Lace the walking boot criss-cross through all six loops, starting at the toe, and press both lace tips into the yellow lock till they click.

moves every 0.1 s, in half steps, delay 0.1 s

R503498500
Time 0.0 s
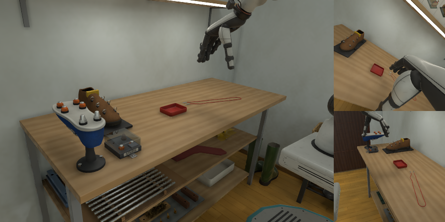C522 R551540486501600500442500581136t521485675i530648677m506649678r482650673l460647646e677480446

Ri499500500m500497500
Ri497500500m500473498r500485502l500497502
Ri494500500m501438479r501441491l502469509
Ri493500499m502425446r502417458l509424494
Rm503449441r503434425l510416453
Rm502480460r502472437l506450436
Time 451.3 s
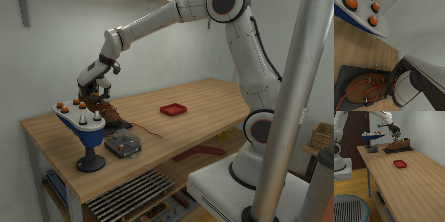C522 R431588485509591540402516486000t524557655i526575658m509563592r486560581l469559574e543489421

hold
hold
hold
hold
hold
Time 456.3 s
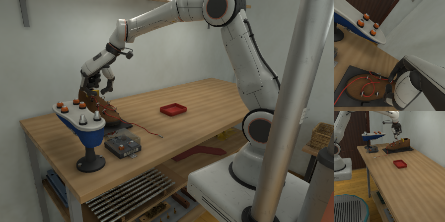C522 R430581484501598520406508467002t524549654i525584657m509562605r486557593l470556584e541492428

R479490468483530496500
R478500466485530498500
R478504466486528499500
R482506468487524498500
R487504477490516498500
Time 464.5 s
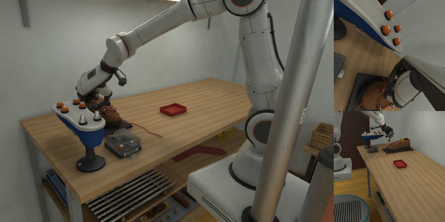C522 R435590469503588547403514478000t525556655i527574657m509563592r486560582l469558574e552485413

R512492489494500505500
R512494489494498505500
R509494492494498503500
R507494496496500501500
R506498497
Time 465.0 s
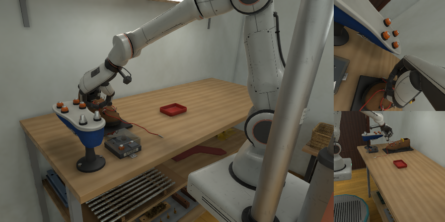C522 R436588467499590543403510477000t525556655i527574657m509563592r486560582l469558574e555484412

hold
hold
hold
hold
hold
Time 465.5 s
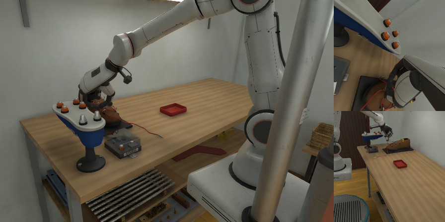C522 R437589466499591542403510477000t525556655i527574657m509563592r486560582l469558574e555484412

hold
hold
hold
hold
hold
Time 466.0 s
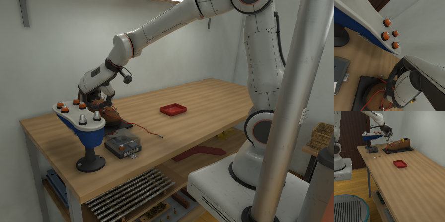C522 R437589466499591542403510477000t525556655i527574657m509563592r486560582l469558574e555484412

hold
hold
hold
hold
hold
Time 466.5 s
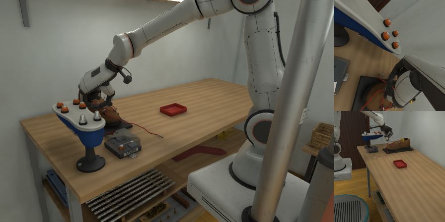C522 R437589466499591542403510477000t525556655i527574657m509563592r486560582l469558574e555484412

hold
R500492500499502501500
R497488500494506503500
R496480501490510501500
R494474500487514501500
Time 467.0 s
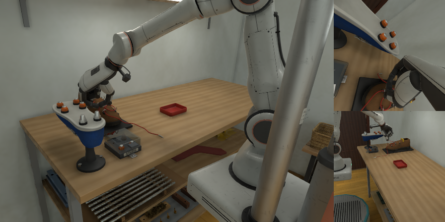C522 R436587466501592539402509481000t525556655i527574657m509563592r486560582l469558574e555484412

R493468501483516502500
R491468502483518502500
R489468502483518502500
R487470501483520502500
R486472502487522504500
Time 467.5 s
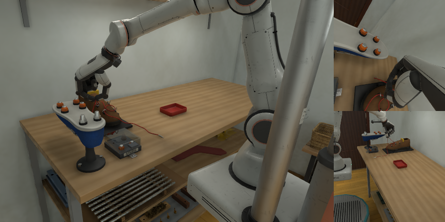C522 R433579466504597523400505497000t525556655i527574657m509563592r486560582l469558574e553484413

R484476503488522505500
R483476502488524505500
R481476503491526505500
R479476503493526507500
R481478503491524505500
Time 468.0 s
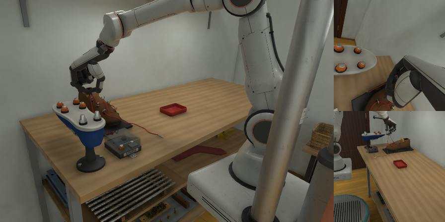C522 R427573466504599512402501521000t525556655i527574657m509563592r486560582l469558574e550485414

R481480503491524505500
R480482505494524505500
R481484503496524504500
R481488503496524504500
R483492505497522503500
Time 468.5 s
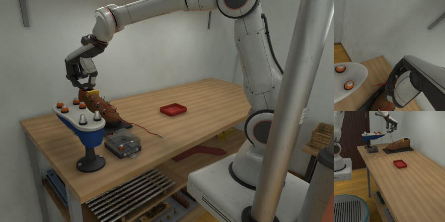C522 R421569467502600504410500543000t525556655i527574657m509563592r486560582l469558574e547487415

R481492506499520501500
R481492503499520501500
R483494505500520503500
R484494506498520504500
R486494505499518501500
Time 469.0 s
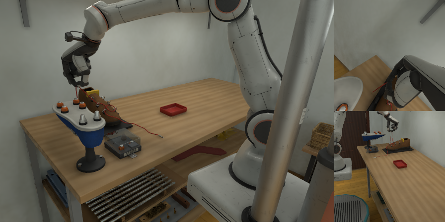C522 R415568468500600501420499560000t525556655i527574657m509563592r486560582l469558574e541489415

R489494502499514501500
R493496501499510501500
hold
hold
hold
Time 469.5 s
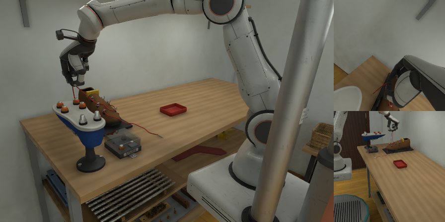C522 R413568469500600500425500566000t525556655i527574657m509563592r486560582l469558574e539490415

R501496499
hold
hold
hold
hold
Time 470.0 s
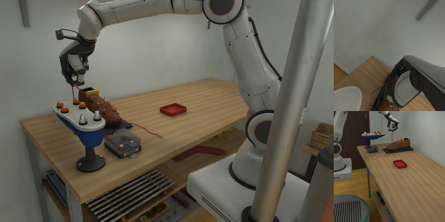C522 R413568469500600500425500566000t525556655i527574657m509563592r486560582l469558574e539490415

hold
hold
hold
hold
hold
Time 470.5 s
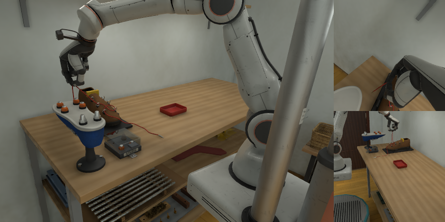C522 R413568469500600500425500566000t525556655i527574657m509563592r486560582l469558574e539490415

hold
hold
R501498501500502500500
R499498501
R496498501500504500500
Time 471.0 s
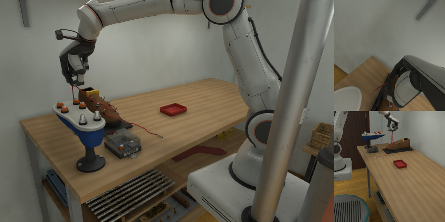C522 R413568469500600500425500566000t525556655i527574657m509563592r486560582l469558574e538490416

R494498503
R494500503500504500500
R493500504501506501500
R488498505501508501500
R488498505500508500500
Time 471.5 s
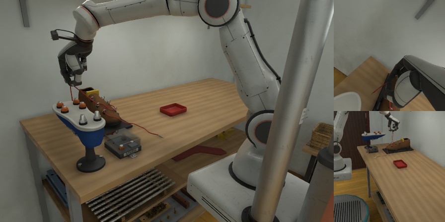C522 R410568470500600501429499570000t525556655i527574657m509563592r486560582l469558574e535492416

R488500505500508500500
R486500505500508500500
R486498505501508499500
R487500506503508500500
R487498506501510501500
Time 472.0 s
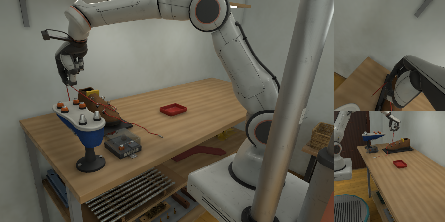C522 R405569472500600501435500576000t525556655i527574657m509563592r486560582l469558574e530496417

R487498506500510500500
R487498506500508500500
R486500505500508500500
R487498506501508501500
R488500505500508500500
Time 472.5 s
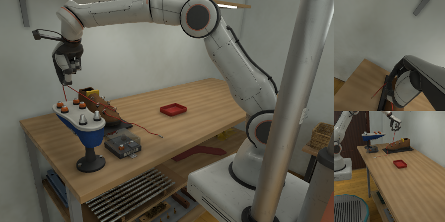C522 R401569474500600501442500581000t525556655i527574657m509563592r486560582l469558574e524500418

R490498504500506500500
R490500504500506500500
R491498502501506501500
R494498503
R497496503500502500500
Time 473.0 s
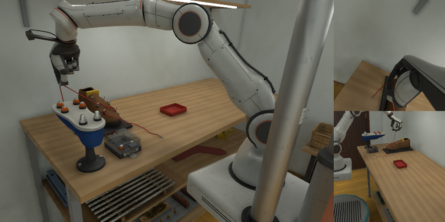C522 R398569475500600501446499584000t525556655i527574657m509563592r486560582l469558574e520504419

R497498503500504500500
hold
hold
hold
hold
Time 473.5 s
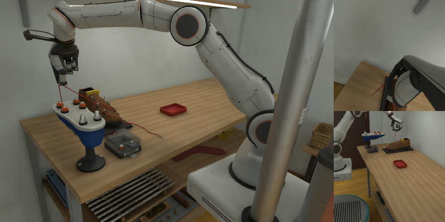C522 R397569475500600501447499585000t525556655i527574657m509563592r486560582l469558574e519505419

hold
hold
hold
hold
hold
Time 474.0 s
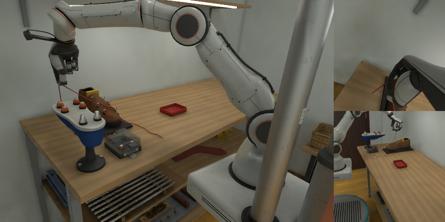C522 R397569475500600501447499585000t525556655i527574657m509563592r486560582l469558574e519505419

hold
hold
hold
hold
hold
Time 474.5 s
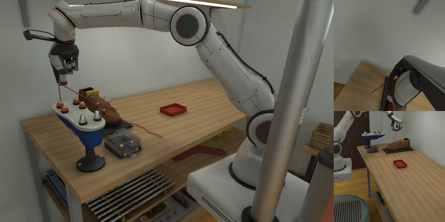C522 R397569475500600501447499585000t525556655i527574657m509563592r486560582l469558574e519505419

hold
hold
R503498500
R503502500
R503506500
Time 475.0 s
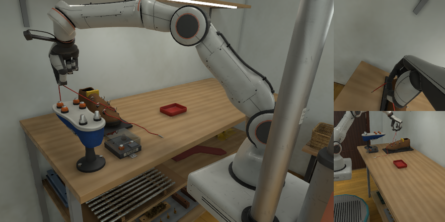C522 R397570475500600501447499585000t525556655i527574657m509563592r486560582l469558574e519505419

R503508500
R503508500
R503510500497500500500
R504510502
R507508505
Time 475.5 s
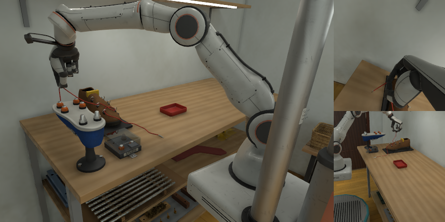C522 R397573476501600500447501585000t525556655i527574657m509563592r486560582l469558574e518505419

R511506506
R514506509501498501500
R516506512500496500500
R518504514
R518504514500498500500
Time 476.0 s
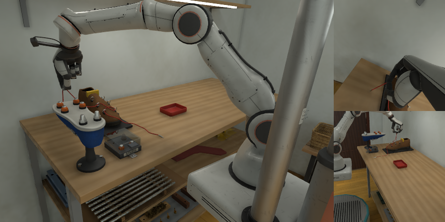C522 R400575478501600500446501584000t525556655i527574657m509563592r486560582l469558574e521503420

R516504512501496501500
R518506511500496500500
R519508509500496500500
R518510508500494500500
R518510508500494500500
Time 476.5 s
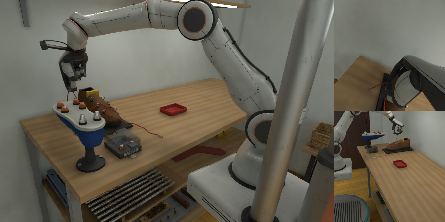C522 R404578481501600500442501582000t525556655i527574657m509563592r486560582l469558574e524500421

R517510509500496500500
R517512506500496500500
R515512502500498497500
R513514499499498496500
R510518493499498496500
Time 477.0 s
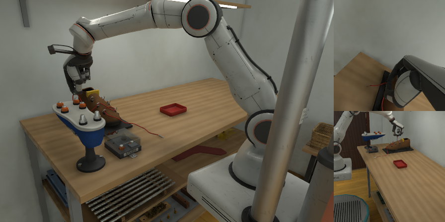C522 R408582482503600500439502580000t525556655i527574657m509563592r486560582l469558574e526499422

R510520491500496497500
R509520489501490501500
R509518489500484506500
R511520488500486506500
R509518486500488506500
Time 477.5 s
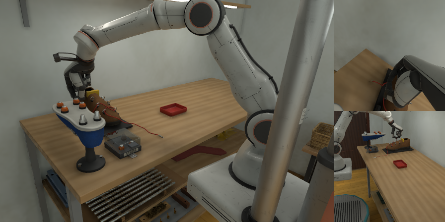C522 R410588480502600500432501573000t525556655i527574657m509563592r486560582l469558574e529497421

R508520485500490503500
R506520486500494500500
R504518486499494501500
R505514487499494501500
R506510492
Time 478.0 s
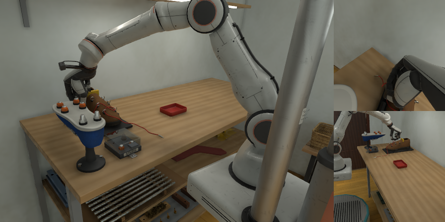C522 R411594476501600500427501568000t525556655i527574657m509563592r486560582l469558574e530496420

R503506494500498500500
R503502497
hold
hold
hold
